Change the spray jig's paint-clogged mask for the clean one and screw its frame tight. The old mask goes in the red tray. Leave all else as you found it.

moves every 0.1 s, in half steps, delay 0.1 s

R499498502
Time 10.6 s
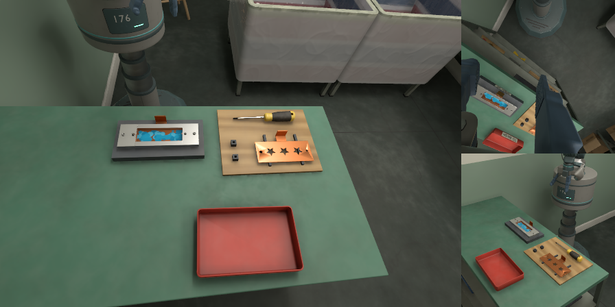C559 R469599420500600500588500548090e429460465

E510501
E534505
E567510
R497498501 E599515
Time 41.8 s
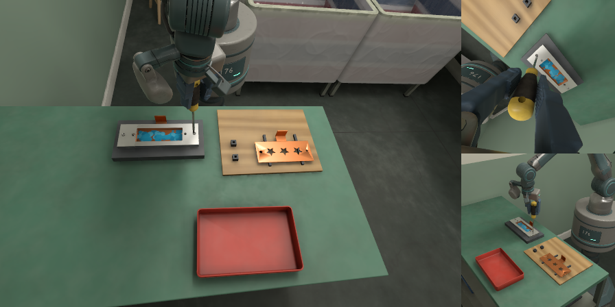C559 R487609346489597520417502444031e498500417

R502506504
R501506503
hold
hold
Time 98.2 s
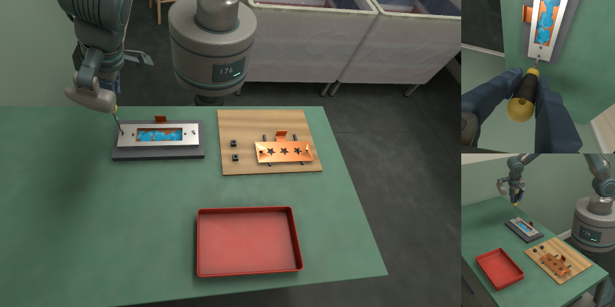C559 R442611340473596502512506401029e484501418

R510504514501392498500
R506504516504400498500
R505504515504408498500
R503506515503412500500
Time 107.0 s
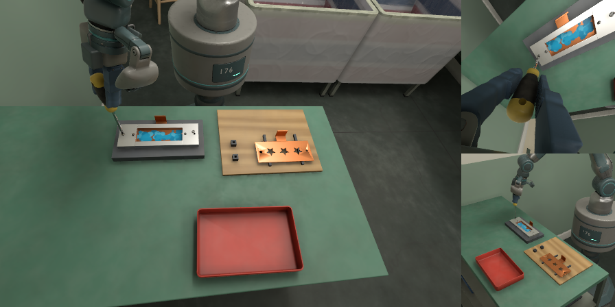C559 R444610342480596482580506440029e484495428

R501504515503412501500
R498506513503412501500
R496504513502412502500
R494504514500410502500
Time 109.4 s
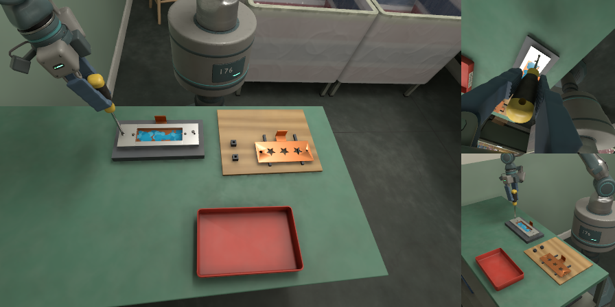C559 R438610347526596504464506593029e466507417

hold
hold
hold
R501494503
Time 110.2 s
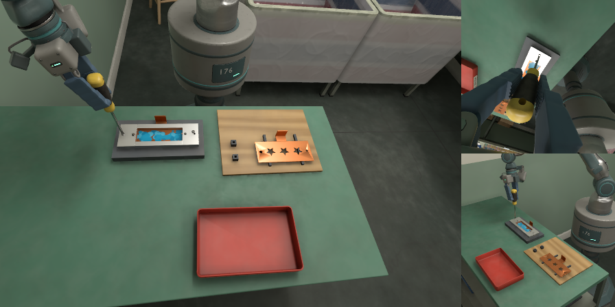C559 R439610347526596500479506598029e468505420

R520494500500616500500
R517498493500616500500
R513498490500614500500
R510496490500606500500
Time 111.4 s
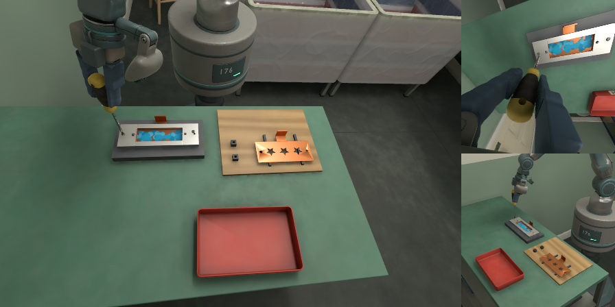C559 R444609341483597481588506452029e484495428

R488496494500604500500
R484496497499610501500
R484498500499616502500
R484498505499618502500
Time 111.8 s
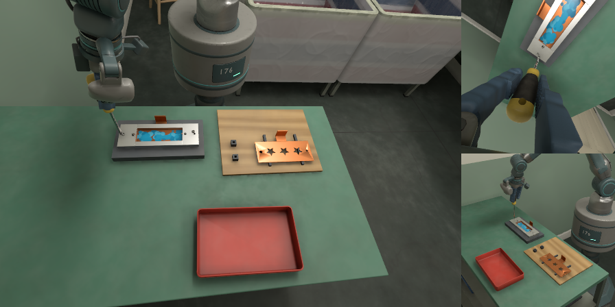C559 R442609339474597498529506405029e484500419

R483496507500616502500
R485496510500616502500
R488496515500616500500
R494498516500616500500
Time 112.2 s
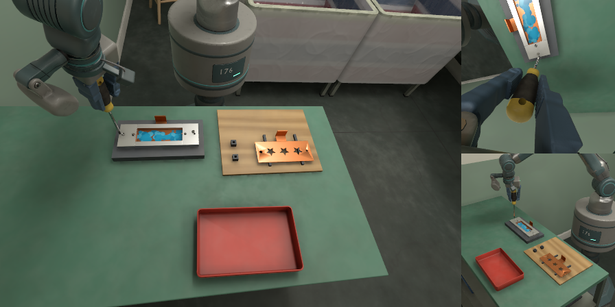C559 R438609340482596519445506417029e479508410

R500498514500608500500
R504500509502568501500
R502502505499524502500
R503504503
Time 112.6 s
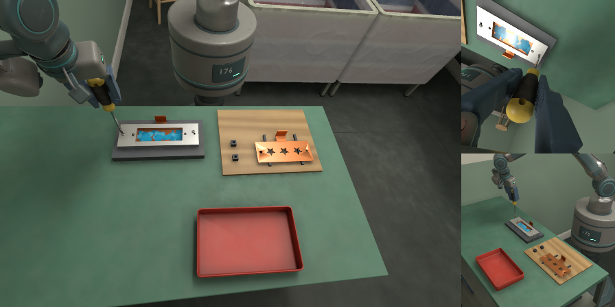C559 R437609342500596526404507475029e472513407

R501504504
R499504502
R499502502500500500500
hold
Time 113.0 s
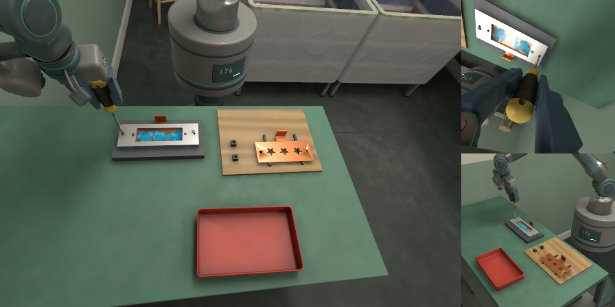C559 R437611342500596526403506476029e472513407

hold
hold
hold
hold
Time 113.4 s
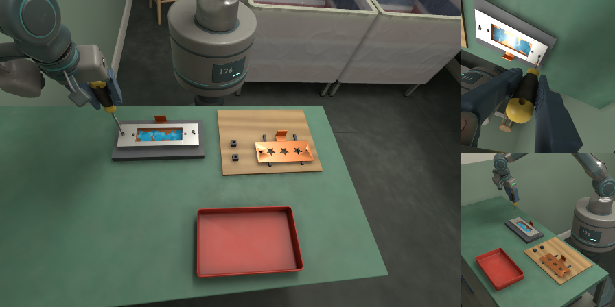C559 R437611342500596527403506476029e472513406

hold
hold
hold
hold
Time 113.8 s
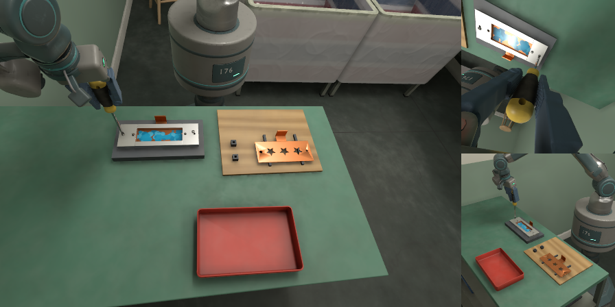C559 R437611342500596527403507476029e472513406

hold
hold
hold
R507502496500450500500
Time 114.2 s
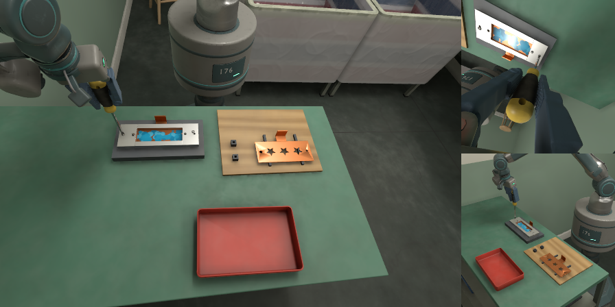C559 R437611342500596527403507476029e472513406

R513504489500402500500
R519504491498384499500
R517504497498382496500
R514504501499382496500
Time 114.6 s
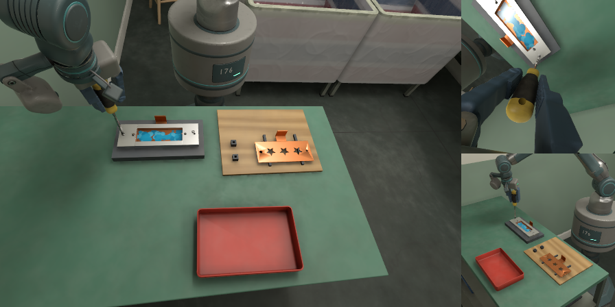C559 R439611340484596523431506428029e478510408

R514504504500382496500
R514504506501382496500
R513504509500382498500
R511504512500386498500
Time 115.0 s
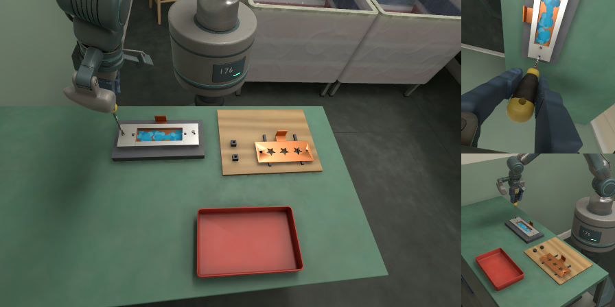C559 R442610340473596503512506401029e484501418

R510504514501392496500
R508506514502400497500
R505506515503408500500
R503506515503412500500
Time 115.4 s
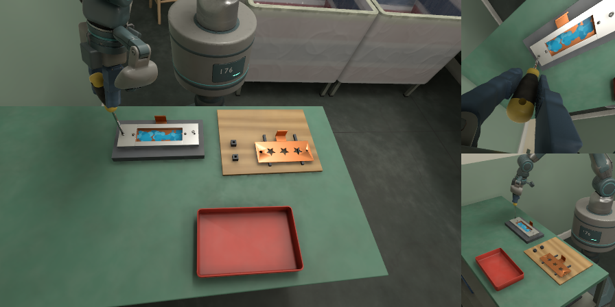C559 R444610342480596482580505440029e484495428

R501506515502412499500
R498506515502412499500
R496506515502412502500
R494506512502410502500
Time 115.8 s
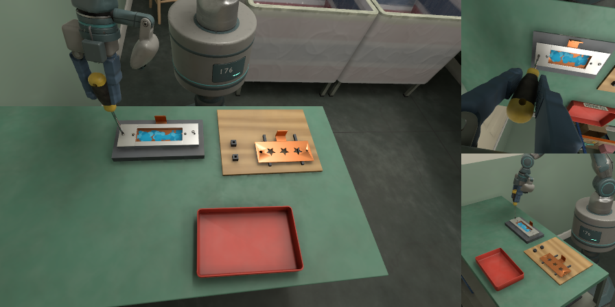C559 R444610345496596473600505502029e481494432

R491506513502406502500
R489504511499396502500
R488504509499388502500
R487504505500384503500
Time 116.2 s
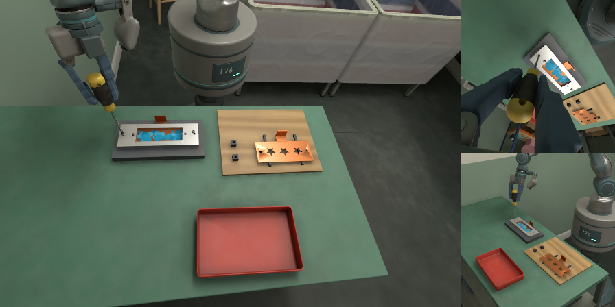C559 R442610347514596477574505567029e475497430

R487504502498382504500
R488504503496382502500
R490502502496388501500
R496502502498426502500
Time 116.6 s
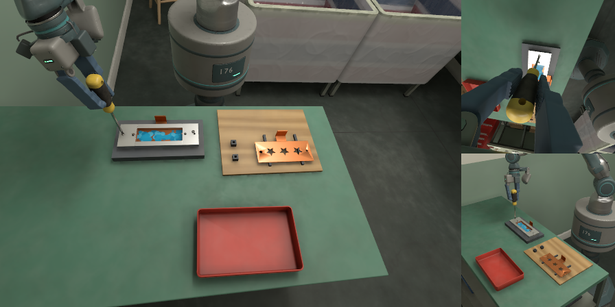C559 R439610347527596496497506600029e467504421

R501502504498470501500
hold
hold
hold
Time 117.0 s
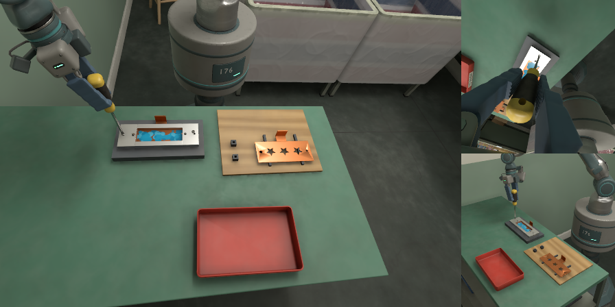C559 R438610347526596503464507593029e466506418

hold
hold
hold
hold
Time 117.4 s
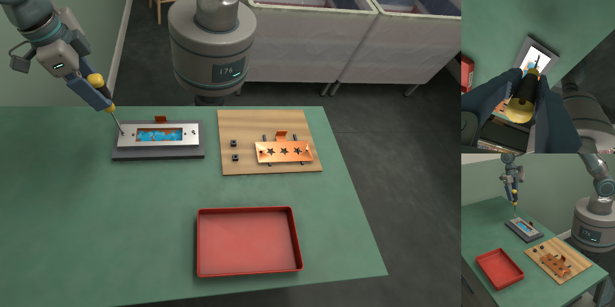C559 R438610347527596503464507593029e466507417

hold
hold
hold
hold
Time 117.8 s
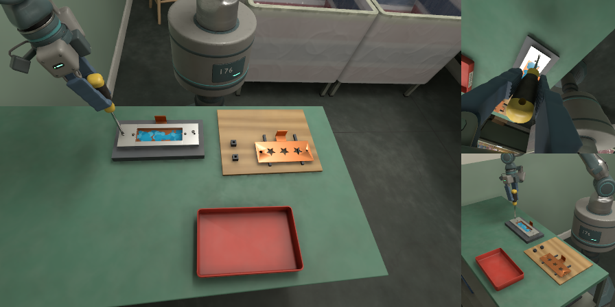C559 R438610347527596503464507593029e466507417

hold
hold
hold
R501494503
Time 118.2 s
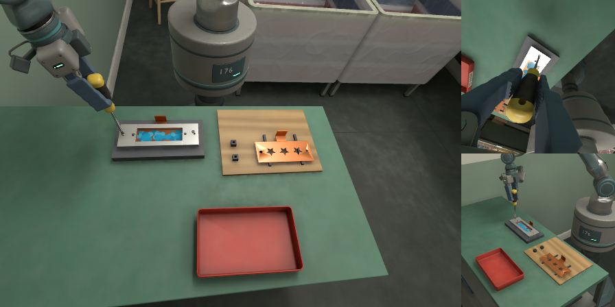C559 R438610347527596503464507593029e466507417

R503488503500508500500
R512486507499548502500
R519490511499592502500
R521492509500612502500
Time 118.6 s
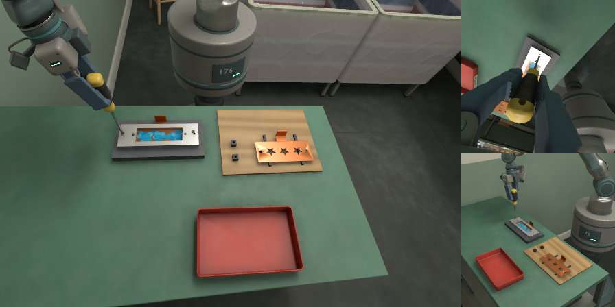C559 R439609347526596500479506597029e468504420

R518496500500616500500
R517498493500616500500
R515498489500614500500
R512496489500606500500
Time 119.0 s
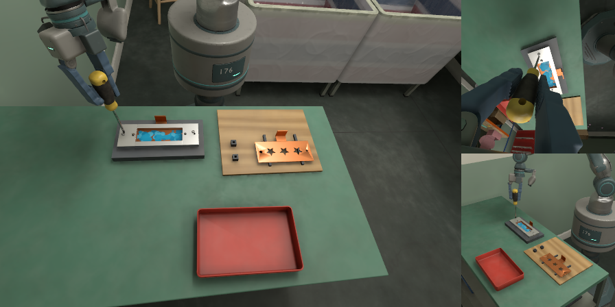C559 R443609347516597479560507580029e475497430

R506496490500598500500
R504496489500594500500
R502498490500592500500
R500496488500590500500
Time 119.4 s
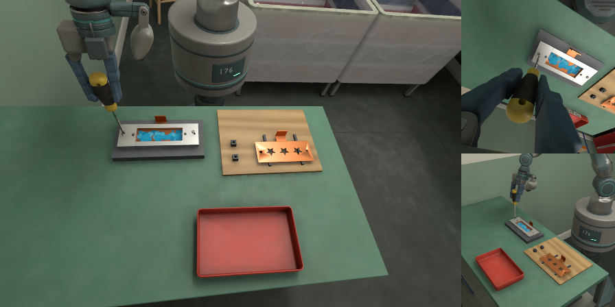C559 R445609344498597474598506516029e481494432

R496496490500590500500
R494496491500590502500
R493498492501594502500
R489496492498604501500
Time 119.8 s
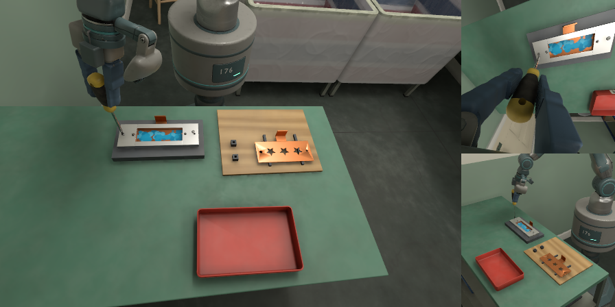C559 R444609341482597481587507451029e484495428

R487496493498610501500
R484496497499614502500
R484498501499616502500
R482498503499616502500
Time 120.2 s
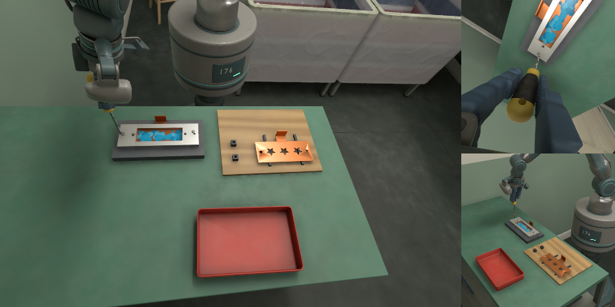C559 R442609339474597500525507403029e484500419

R484496507500616502500
R486496513500618502500
R491496515500618500500
R496498515498616501500
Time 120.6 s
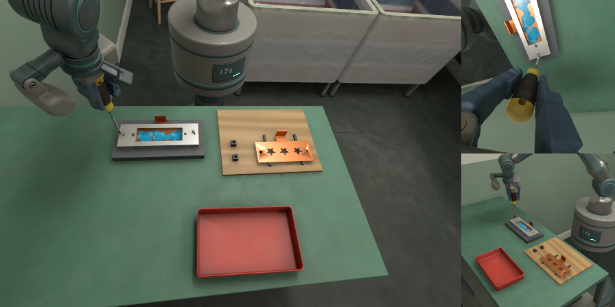C559 R438609340483596520441507419029e478508409

R501498514500600503500
R502500508502558501500
R502502505500518500500
R501506502
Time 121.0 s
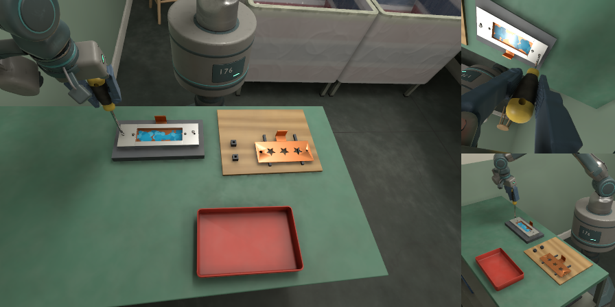C559 R437609342500596527403507475029e472513407

R501506502
hold
hold
hold
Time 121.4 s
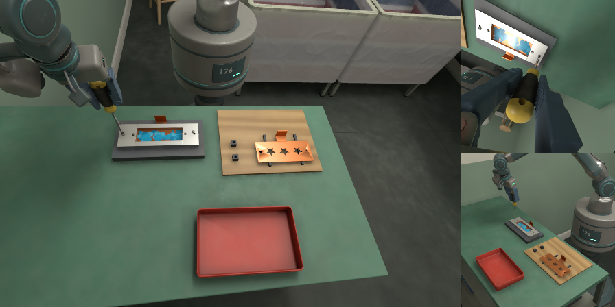C559 R437610342500596527403507476029e472513406

hold
hold
hold
hold
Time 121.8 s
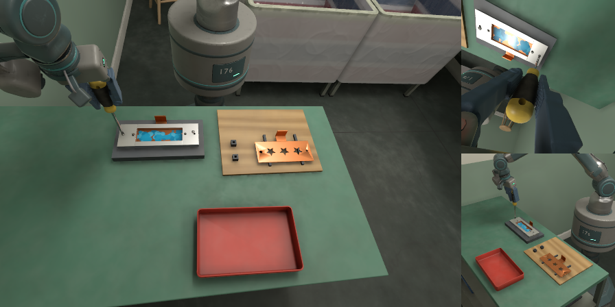C559 R437610342500596527403507476029e472513406

hold
hold
hold
hold
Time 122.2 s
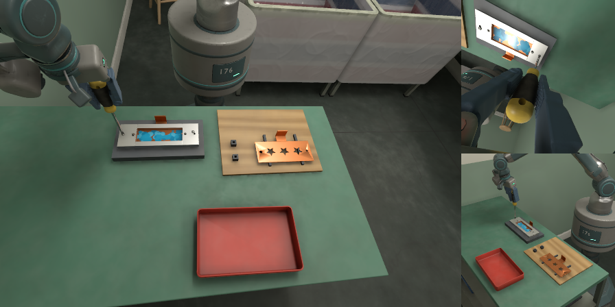C559 R437610342500596527403507476029e472513406

hold
hold
hold
R507502498498452499500
